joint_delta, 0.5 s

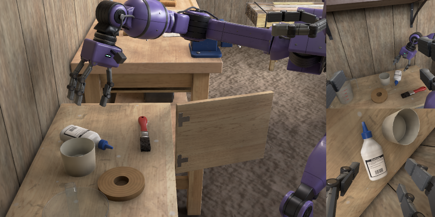R joints 80 94 -25 70 -90 81 -79, 697 -559 945, 42 2 -91, 89 -20 40, 81. L joints 108 54 -22 128 59 -61 -134, 557 -104 1238, 54 -84 -7, -83 -55 10, 128. Torso joints 260. Camera 1225 250 1423, -63 -61 -48, -70 72 0

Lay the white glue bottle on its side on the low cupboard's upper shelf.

R614446426518353609403500 L500500500500501501499500
